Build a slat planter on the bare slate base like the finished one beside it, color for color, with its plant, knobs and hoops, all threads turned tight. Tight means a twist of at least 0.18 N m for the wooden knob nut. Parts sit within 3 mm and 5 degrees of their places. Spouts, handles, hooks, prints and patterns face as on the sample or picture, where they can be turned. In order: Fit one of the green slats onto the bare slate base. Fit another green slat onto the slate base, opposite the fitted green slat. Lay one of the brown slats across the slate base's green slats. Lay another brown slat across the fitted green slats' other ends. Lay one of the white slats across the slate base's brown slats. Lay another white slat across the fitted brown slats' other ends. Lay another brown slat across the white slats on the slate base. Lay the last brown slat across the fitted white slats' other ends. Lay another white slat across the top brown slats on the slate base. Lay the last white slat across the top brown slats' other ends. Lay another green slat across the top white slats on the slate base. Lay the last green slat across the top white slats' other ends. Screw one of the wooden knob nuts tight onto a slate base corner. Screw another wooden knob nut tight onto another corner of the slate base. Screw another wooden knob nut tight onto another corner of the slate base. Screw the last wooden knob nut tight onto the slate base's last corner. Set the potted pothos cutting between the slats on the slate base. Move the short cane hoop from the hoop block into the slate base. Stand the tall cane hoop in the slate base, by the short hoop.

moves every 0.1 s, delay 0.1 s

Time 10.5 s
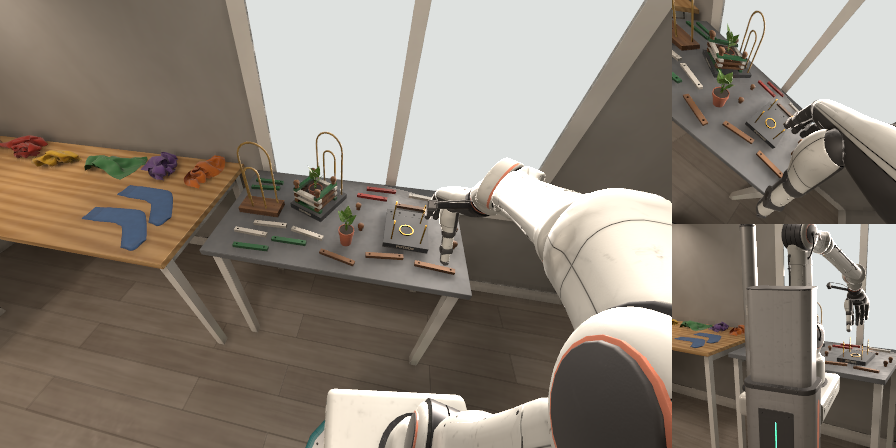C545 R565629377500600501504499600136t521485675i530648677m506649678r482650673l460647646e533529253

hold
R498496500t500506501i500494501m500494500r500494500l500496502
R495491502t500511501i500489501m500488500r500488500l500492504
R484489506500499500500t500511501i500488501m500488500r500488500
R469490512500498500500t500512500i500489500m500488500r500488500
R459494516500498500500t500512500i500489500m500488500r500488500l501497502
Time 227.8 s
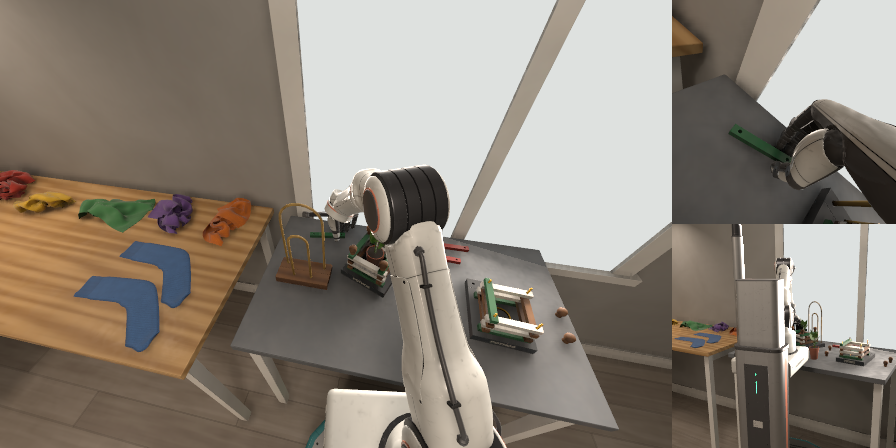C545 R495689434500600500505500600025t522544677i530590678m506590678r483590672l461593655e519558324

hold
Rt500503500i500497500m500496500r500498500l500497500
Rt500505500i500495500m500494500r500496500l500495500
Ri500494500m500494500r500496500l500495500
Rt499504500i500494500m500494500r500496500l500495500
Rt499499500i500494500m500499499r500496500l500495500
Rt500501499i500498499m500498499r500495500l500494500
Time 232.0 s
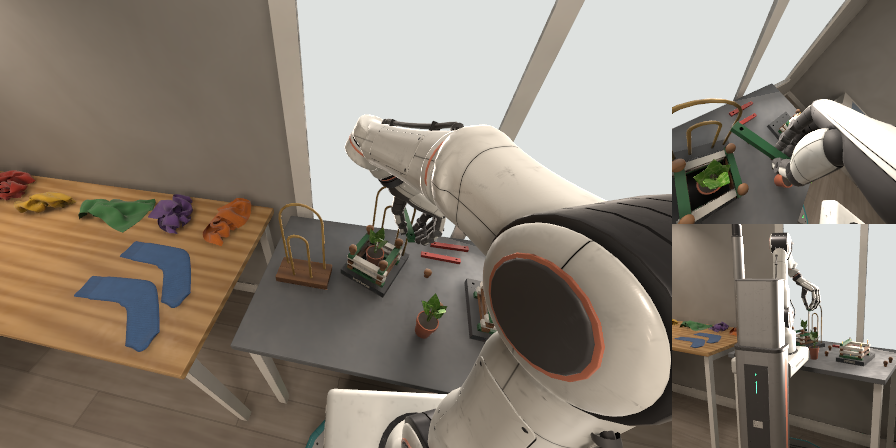C545 R546622374499600499600501506012t522550676i529584678m506583678r483578673l461581655e534529270

R547501470499507499500
R547502471499507498500
R547504472500506498500
R547505473500506499500
R548506474499506499500
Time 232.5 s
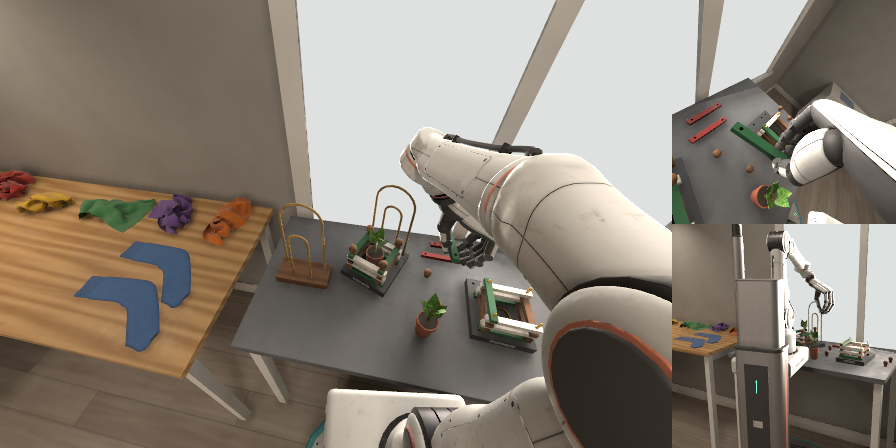C545 R571623359498600499600502494012t522550676i529584678m506583678r483578673l461581655e536529257

R547508475499505498500
R547509476499505498500
R548510477500506498500
R548513477500506498500
R547515478499505498500
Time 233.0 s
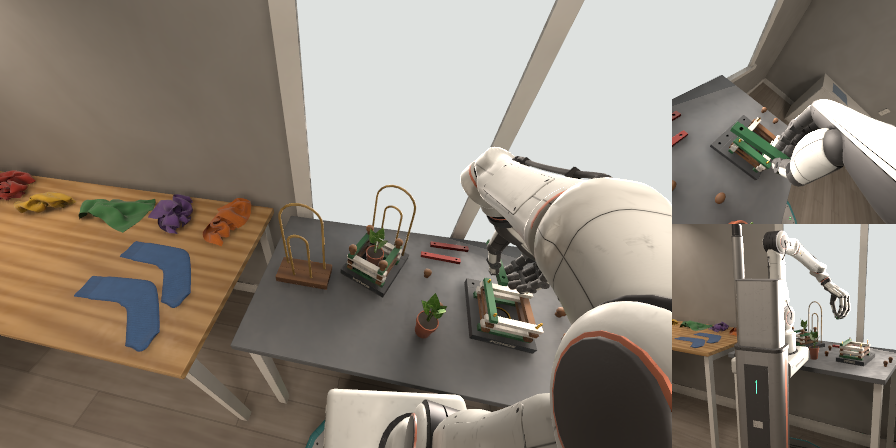C545 R598628346498600499599502484012t522550676i529584678m506583678r483578673l461581655e534529254

R547518480499505498500
R546522482500504498500
R543527484500504498500
R534531488
R525534492
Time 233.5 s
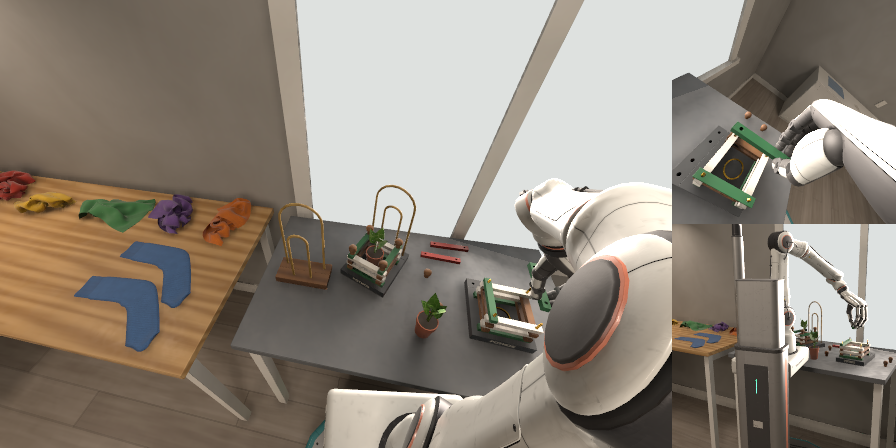C545 R622640335497600498597502476012t522550676i529584678m506583678r483578673l461581655e538529263

R515528495
R506518498
R501508499
hold
hold
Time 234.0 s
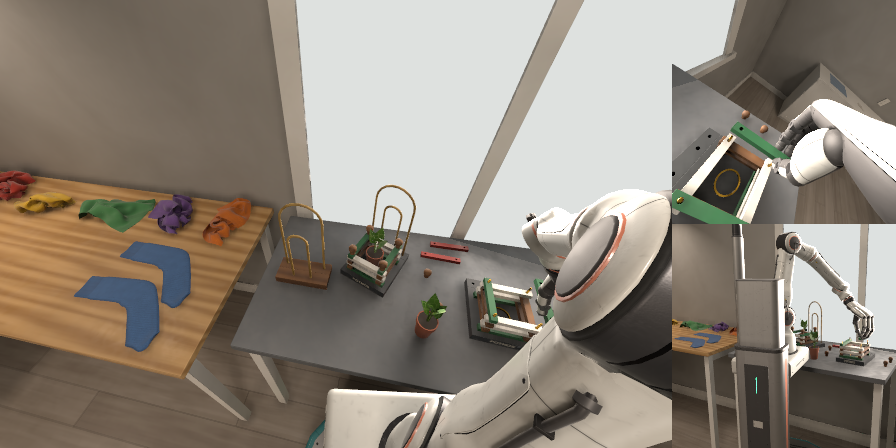C545 R630652333499600498597501475012t522550676i529584678m506583678r483578673l461581655e544530270

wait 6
Rt500518494r500498499
hold
hold
hold
hold
R499500500
hold
R499500500
hold
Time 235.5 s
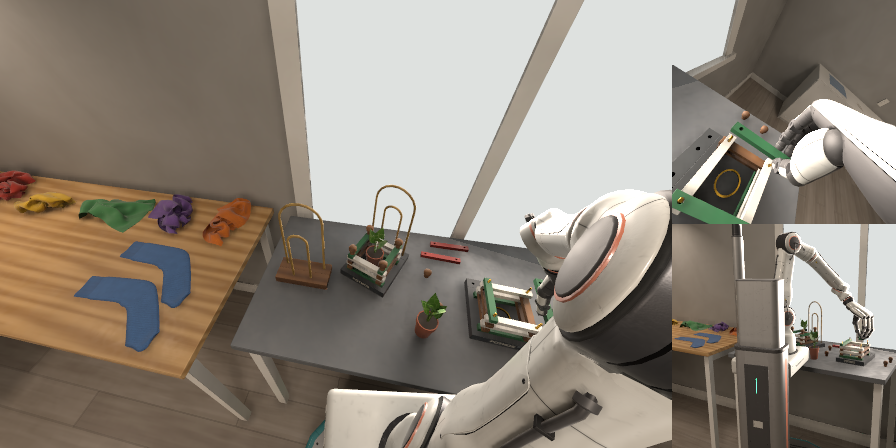C545 R630652333499600498597500476012t522550676i529584678m506583678r482577672l461581655e544530270

hold
R499503503499499499500
R499507505499497498500
R499509504
R500509501500498499500
R500508500
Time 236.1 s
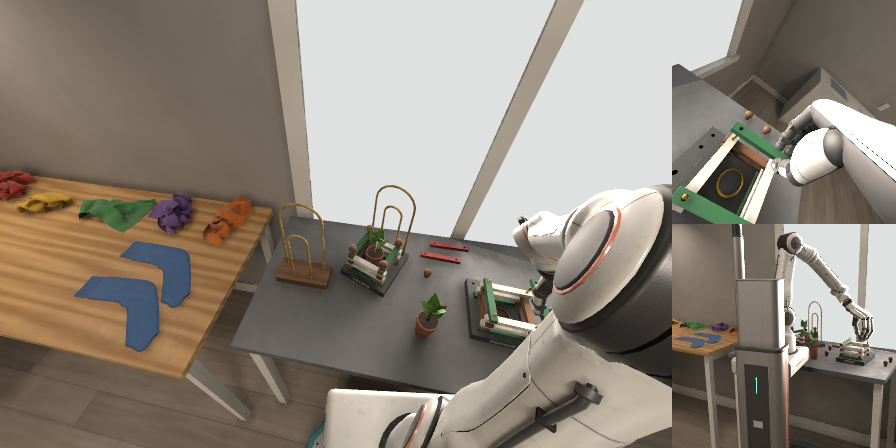C545 R630655335501600497598498478012t522550676i529584678m506583678r482577672l461581655e545530272

R500508500
R499507500
R499506500
R500503500
hold
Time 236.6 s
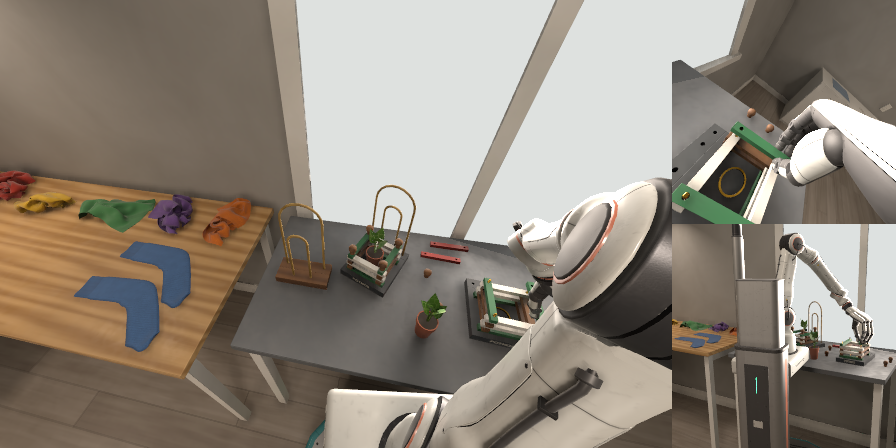C545 R629660335502600497598498479012t522550676i529584678m506583678r482577672l461581655e546531275

hold
hold
R499502499501500500500
R499505499m500492497r500501500
R499508499502500500500
R499509499
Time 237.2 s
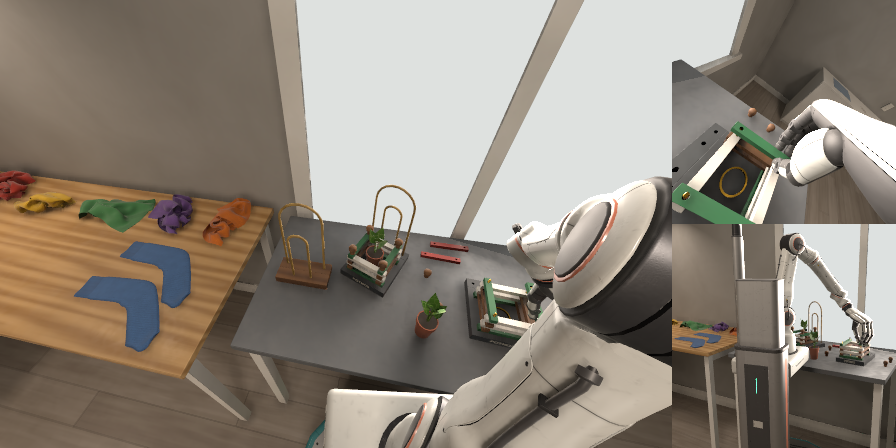C545 R630661335502600498598498479012t522550676i529584678m506583678r482577672l461581655e547531275

R499510498502500499500
R499511498
R499508499
hold
hold
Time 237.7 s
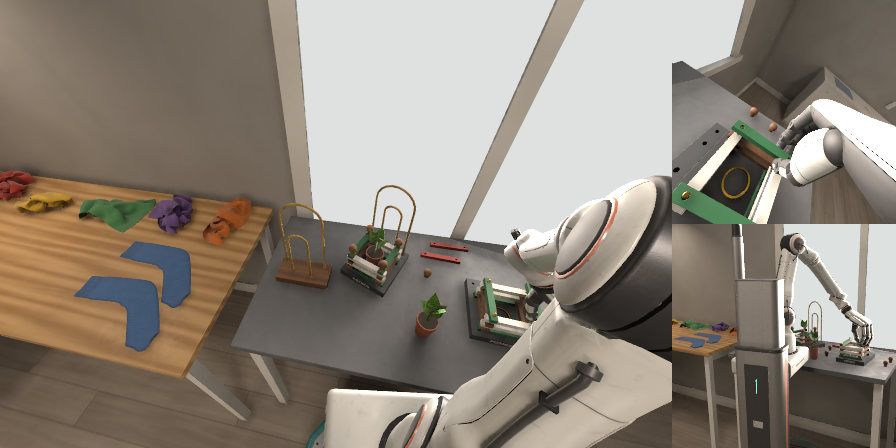C545 R630664335503600501598497479012t521549676i529583678m506583678r482578672l461581655e548531276

Rt501514496i500491497m500494498r500499500
Rt500505499i500497499m500498499
Rt500499500i500501500m500501500r500501500l500501500
Rt500499500i500501500m500501500r500502500l500502500
Rt500498500i500502500m500502500r500503500l500503500
Rt500498500i500502500m500502500r500503500l500503500
Rt500495500i500505500m500506500r500507500l500506500
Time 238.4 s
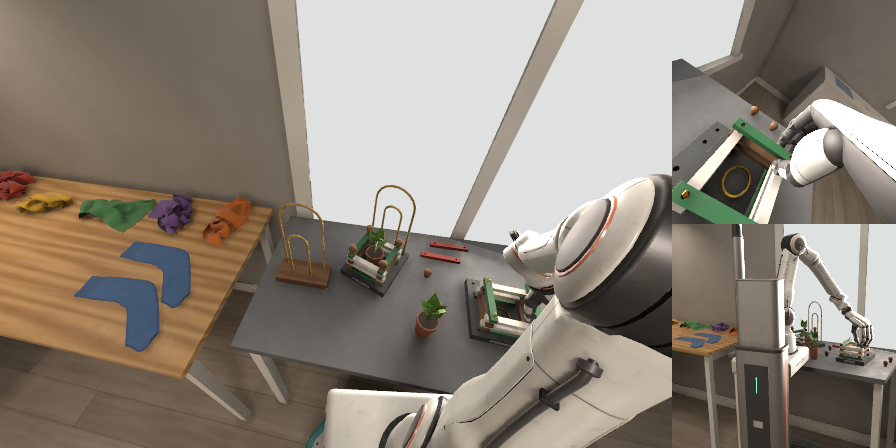C545 R629665335503600500598498479016t521547677i530586678m505585678r482580672l461583655e548531276

Rt500497500i500504500m500504500r500509500l500510500
Rt500498500i500502500
hold
hold
Rr500501500
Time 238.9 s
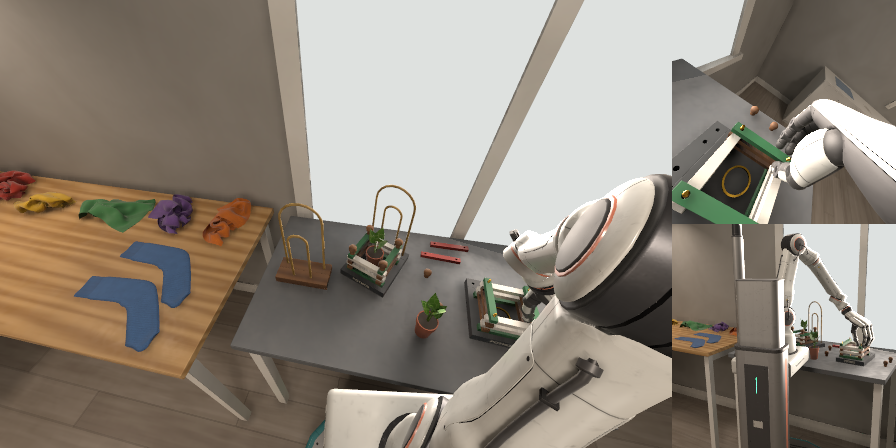C545 R629665335503600500598498479025t521544677i530590678m505589678r482590672l461594655e548531276

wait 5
R500495499
R500489499500501501500
R500480500501502501500
R499476501501503501500
R499479500501503501500
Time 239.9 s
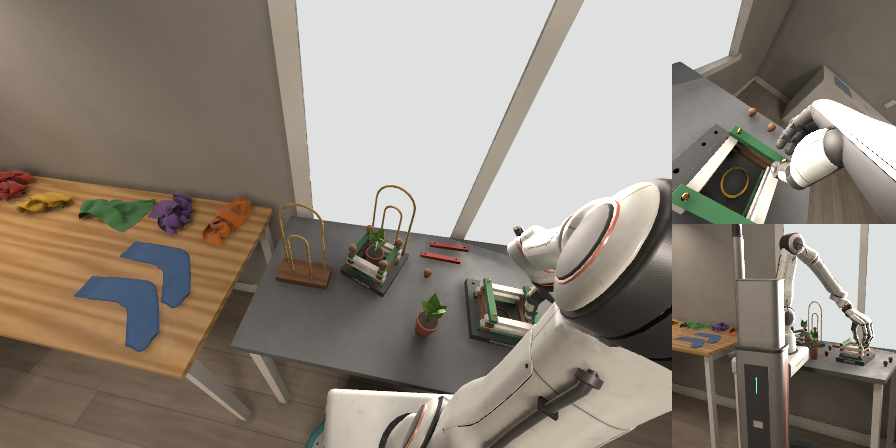C545 R629660335502600501598498478025t521543677i530590678m505589678r482590672l461594655e546530273

R499486500
R499493500500500501500
R500498500
hold
hold
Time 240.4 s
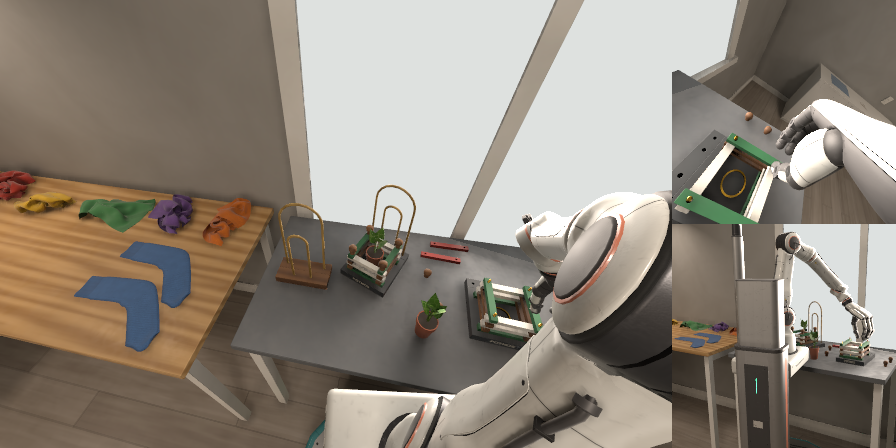C545 R629654335501600502597500475025t521543677i530590678m505589678r482590672l461594655e543530270

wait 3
Rt500498501i500503501m500501500
Rt500486503i501517504m500510502r501493497l501498499
Rt500466503i502533503m501529503r502475478l505482492
Rt501455500i503548499m503540503r503465450l509467471
Rt501457496i503537496m503541499r503474437l509465446
Rt500472495i502524495m503532496r501494450l503483445
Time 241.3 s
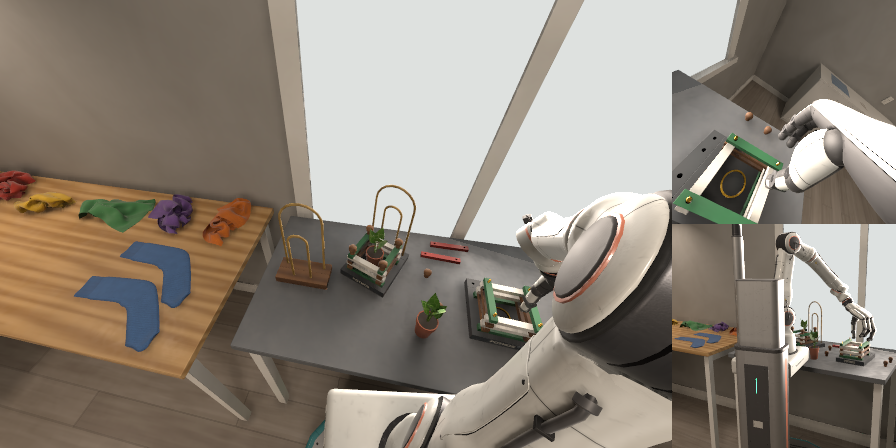C545 R629654335500600502597500475086t521512680i532623682m506616682r484564648l466574644e543530270

Ri501510497m501519496r501501476l500496462
Rr500503491l501500487
Rr500501495l501500497
Rm500501500r500500497l501500497
Rr500500497l500500497
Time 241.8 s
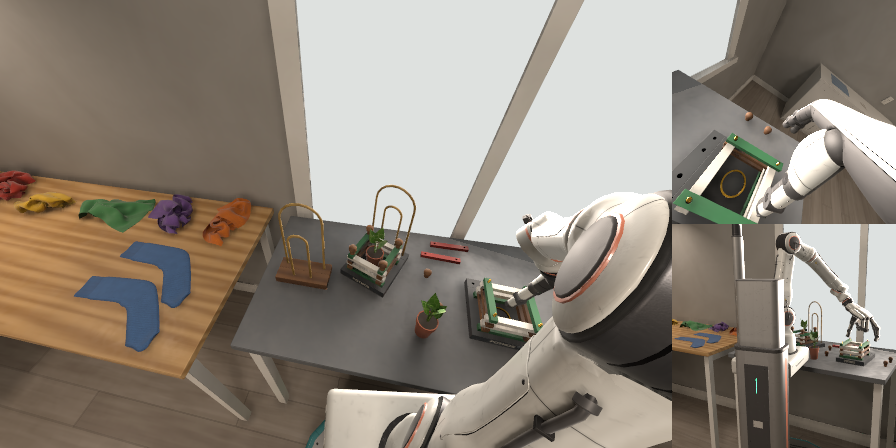C545 R629654335501600502597500475136t521485675i534648677m509649678r486557596l470555588e543530270

Rl500500498
Rl500500499
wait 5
R499499500t500503501i500498501m500499500
R498496500500497500500t500511501i500490501m500493500
R496493500500493500500t500516501i500485501m500488500
R491492502500487500500t500514500m500487500
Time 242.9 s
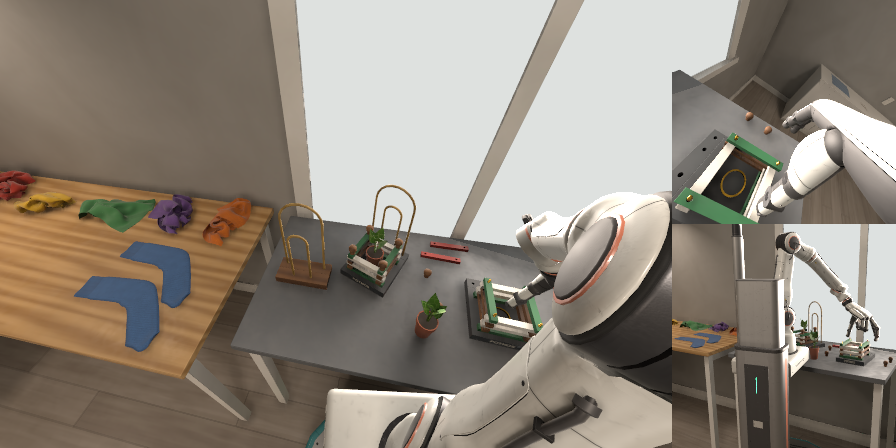C545 R629653335500600502597500477136t521488676i534645678m509647678r486557594l470555585e543530270

R486492504500480500500t500511500i500490499m500487500
R481493505500476500500t500512500i500489500m500487500
R478496506500475500500t500515500i500488500m500488500
R477499508500474501500t500513500i500487500m500488500
R476501508500473501500t500511500i500488500m500488500
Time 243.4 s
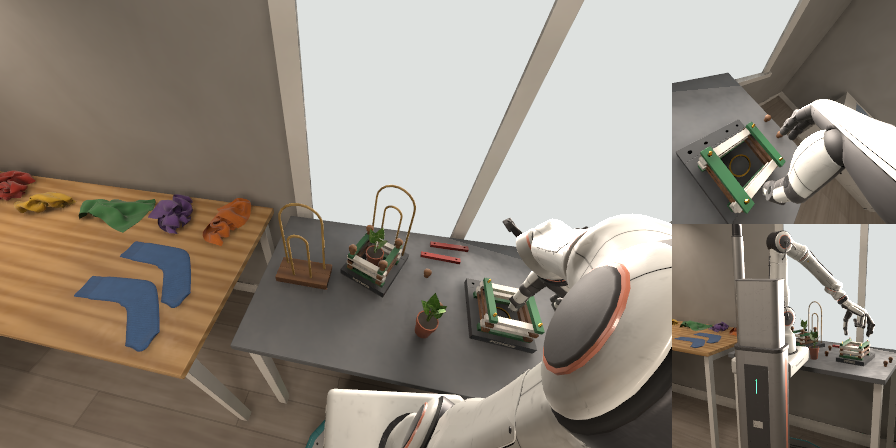C545 R621649338501600501599499514093t521511676i534624678m509626678r486557594l470555585e535529259

R477502508501474501500t500510500i500488500m500488500
R477503508501476501500t500509500i500488500m500488500
R481503508501479501500t500509500i500488500m500488500
R485503507501483501500t500508500i500488500m500488500
R487502506501485501500t500509500i500489500m500488500
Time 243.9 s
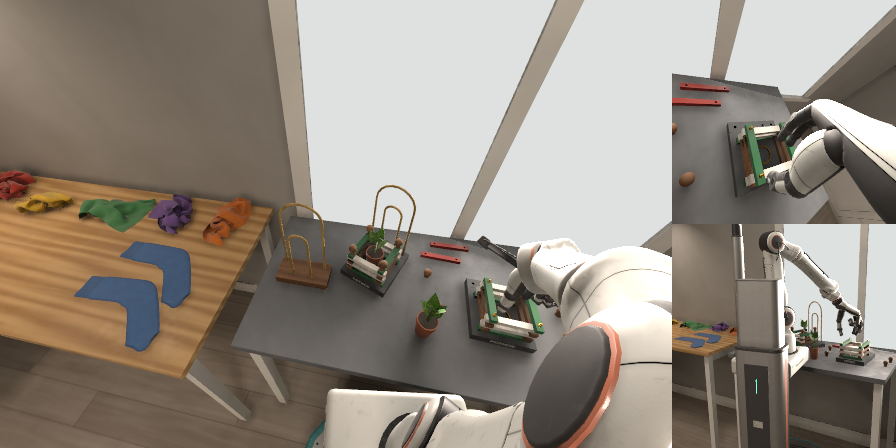C545 R609651342500600500582500558057t521527676i534604678m509607678r486557594l470555585e529529252

R487503505500486501500t500509500i500495500m500490500
R488503506500486501500t500508500i500496500m500495500
R488504506501487502500t500503500m500497500
R488504505501487502500t500499500i500499500m500499500
R488503506501487501500t501505499i500496499m500496499r500500499l500501498
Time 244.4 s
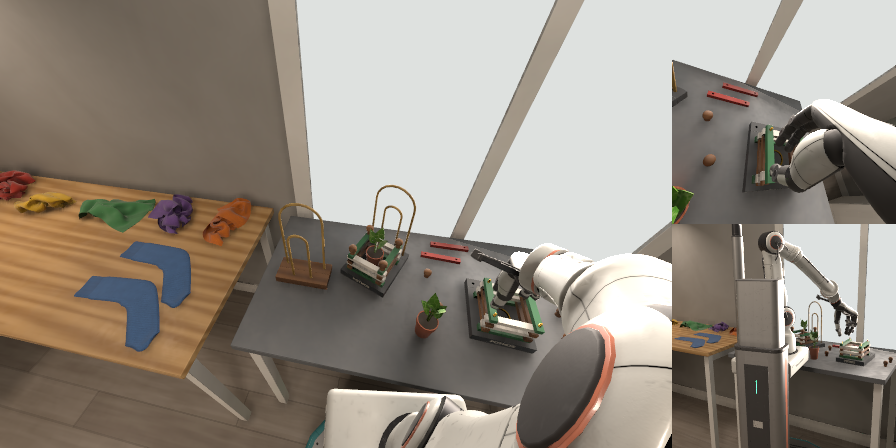C545 R602652345500600500563500577034t521539677i534594678m509594678r486557594l470555585e528529252

R487503507501486501500t500502500i500499500m501500500r500500501l500501500
R487504506501485501500t501506499i500497499m500498499r500500499l500500499
R487504506501484501500t500499501i500502501m500502501r500500501l501500501
R485505507501482501500
R483507509501478501500
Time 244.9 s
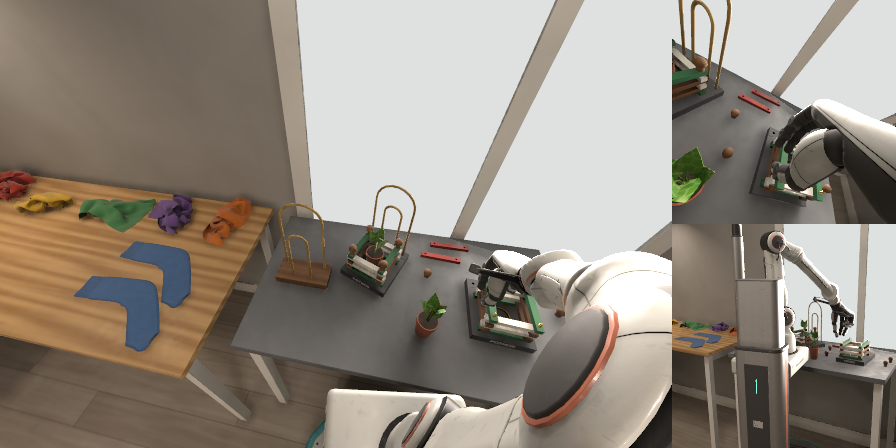C545 R596655347500600500540500592028t522542676i534591677m509592677r486557593l470556584e530529255

R482510510501476501500t500499500
R480512510501474501500
R480514510501474501500
R481516509501474501500
R481519508500473502500
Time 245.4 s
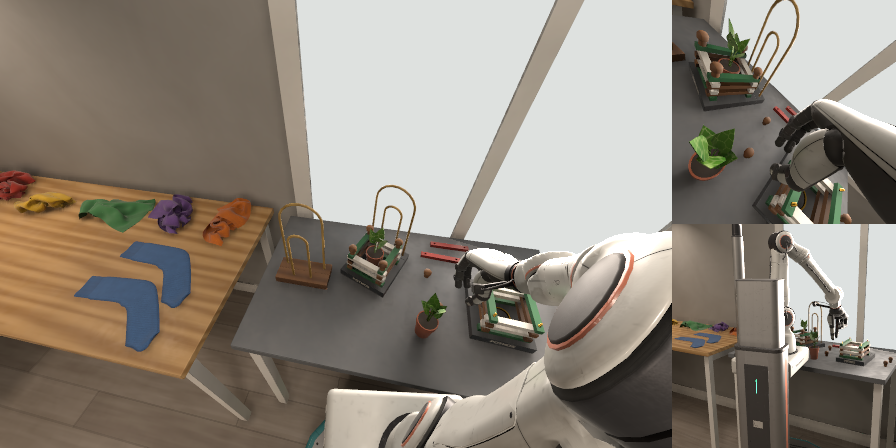C545 R586661352501600500495500600032t521540677i534593679m509593678r486557594l470556585e538529263

R482520508500474502500
R484523507501475501500
R487525505501476501500
R491524503500481501500
R495519502500489501500
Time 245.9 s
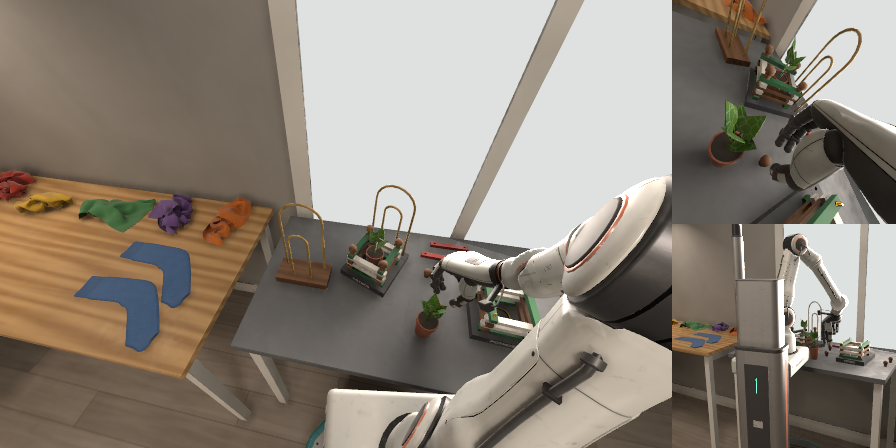C545 R577673356501600500448501585032t521540677i534593679m509593678r486557594l470556585e552532278

R498511500501495501500
R499504499501498501500
hold
hold
hold
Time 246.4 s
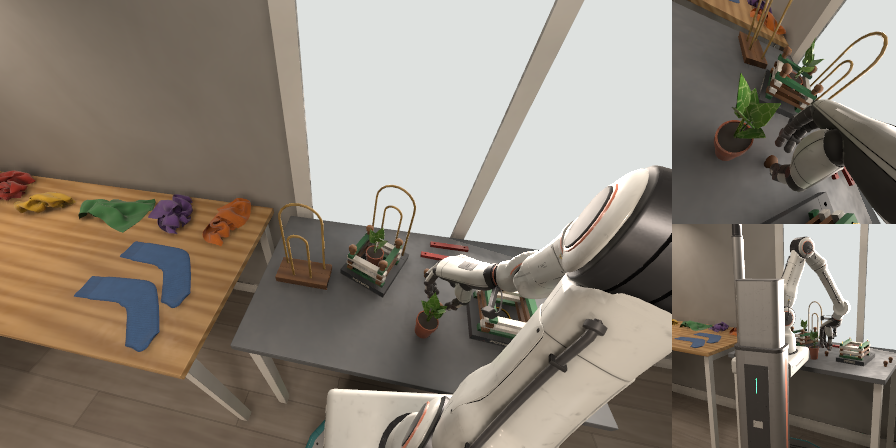C545 R576679357500600500439500579032t521540677i534593679m509593678r486557594l470556585e557535284

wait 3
R500503498
R501507496
R501512494
R500514495
R500513497
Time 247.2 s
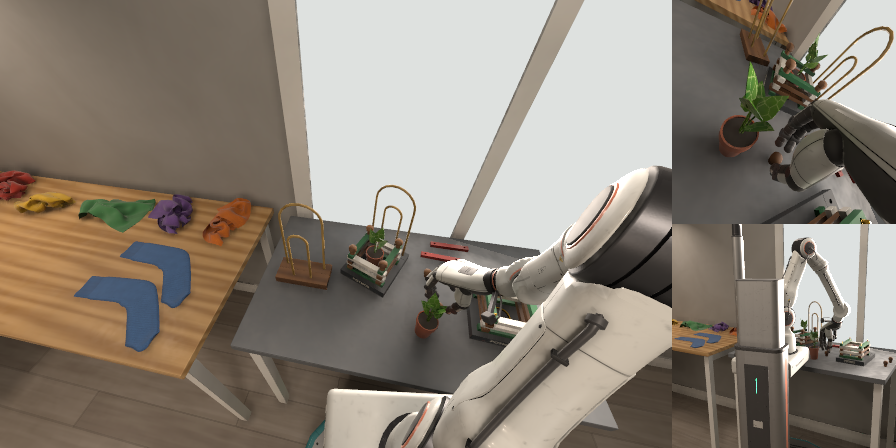C545 R576683355500600500439500579032t521540677i534593679m509593678r486557594l470556585e558536285

R500510499
hold
hold
hold
R499500499
Rt500503500i500496500m500497500
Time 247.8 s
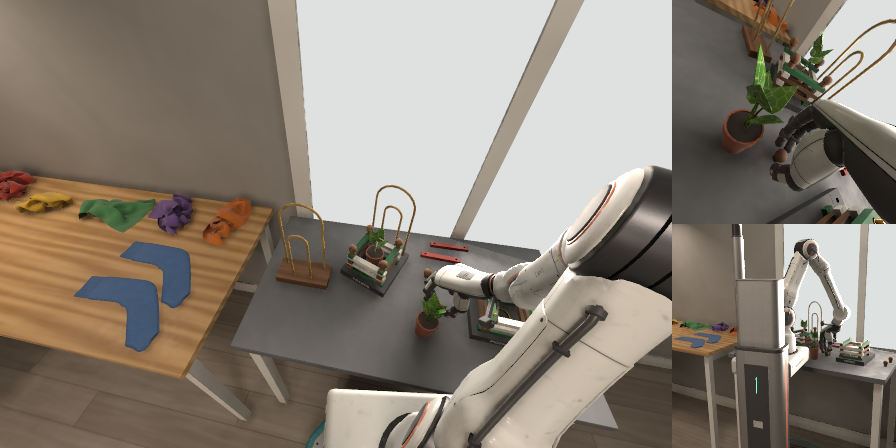C545 R576686355500600500439500579032t521540677i534593679m509593678r486557594l470556585e561537288

R500500500t500506500i500493500m500495500
Rm500494500
Rt500505500i500493500m500494500
Rt500505500i500493500m500494500
Rt499500500i500493500m500499500
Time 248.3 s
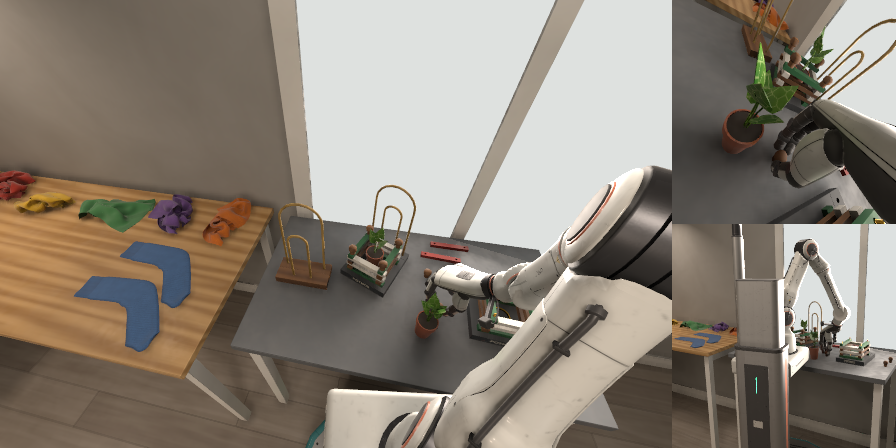C545 R576686355500600500439500579019t522545677i534585679m509587679r486557594l470556585e561537288

Rt500502499i500497499m500498499
Rt501509497i499497498m500496498r500500498l500500498
Rt502516496i499495498m500493497r500500496l500500496
Rt501514496i499495498r500500496l501500496
Rr500500496l501501496
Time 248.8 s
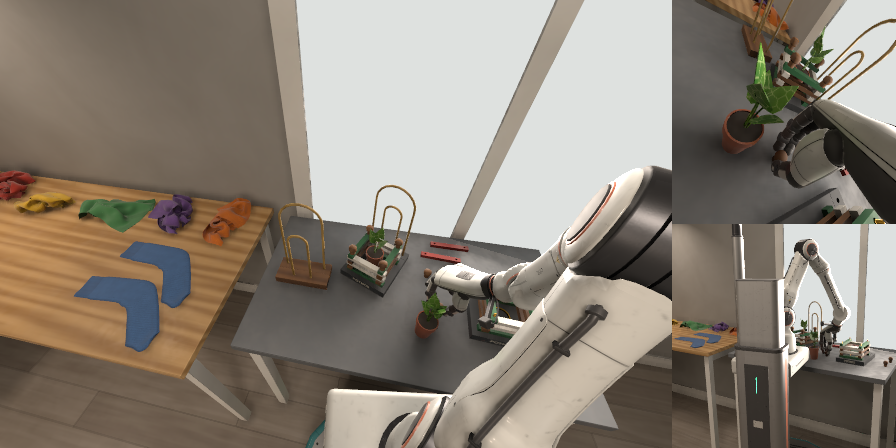C545 R576686355500600500439500579016t522547677i534582678m509586678r486557591l470556582e561537288

Rt501512497r500500496l501501496
Rr500500496
Rr500501496l500501497
Rr500501496l500501497
R500498499
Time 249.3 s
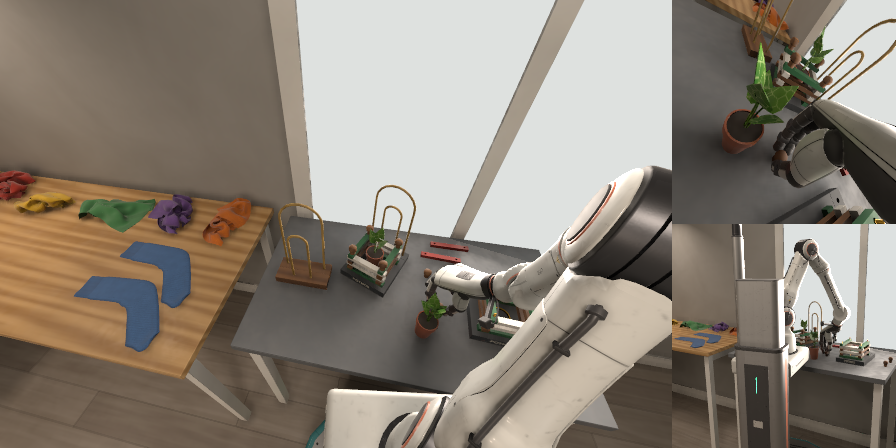C545 R576686355500600500439500579016t522546677i534582678m509586678r486557585l470557577e561537288

R500493499r499501496l500501497
R501487500
R506476500500498500500
R514466499500495500500r500502498l500501498
R523462498499492500500t502513496i498494498m499492497
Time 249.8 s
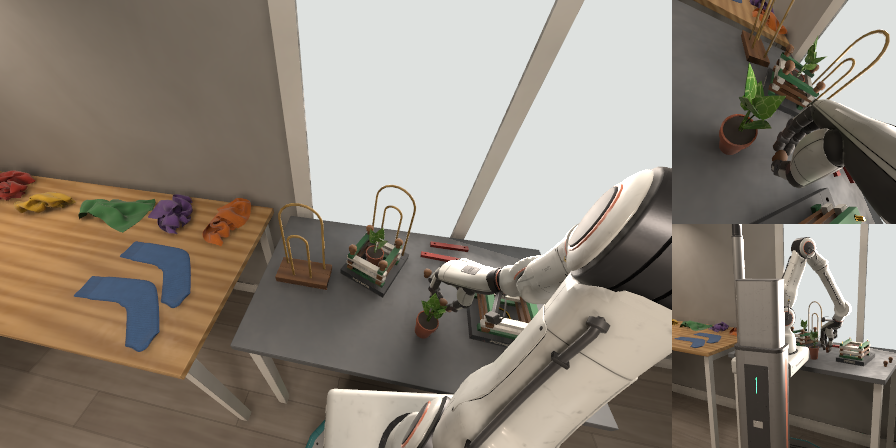C545 R578678355500600501437500577016t522547677i534582678m509586678r486558581l469559573e558535284

R531462498499490500500t502515496i498493498r500502499
R536465498499490501500t502517495i498492497m499491496r499502499
R539467497499490501500m500491496
R541471496499489500500
R544474496499489500500
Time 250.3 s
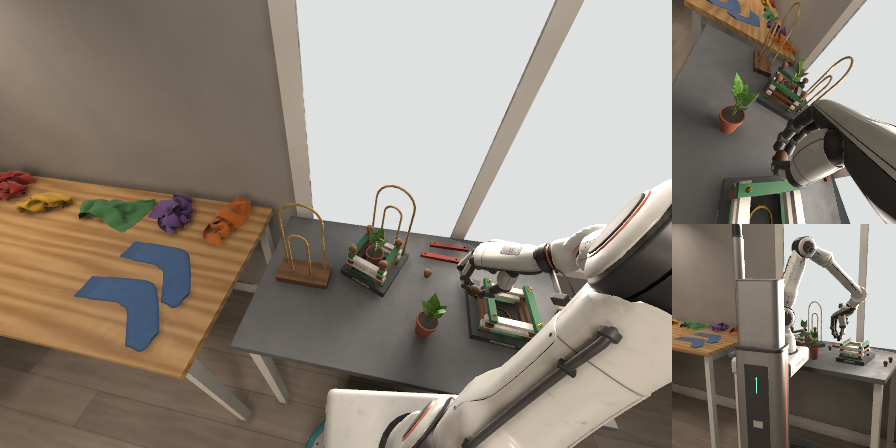C545 R596659354500600501424499564016t522547677i534582678m509586678r485561579l469560572e559535281

R546477496499489500500
R547481498499489500500
R549485500498490500500
R550490503498491500500
R546497506499493500500
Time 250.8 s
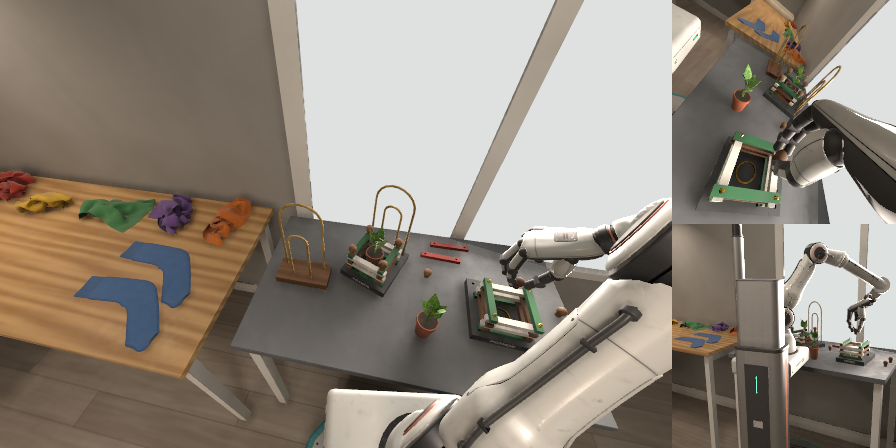C545 R622648353500600501412499548016t522547677i534582678m509586678r485561579l469560572e573542286

R539504508500495499500
R525509506500497499500
R510511503
hold
R500501500t501514496i499494498m500492497
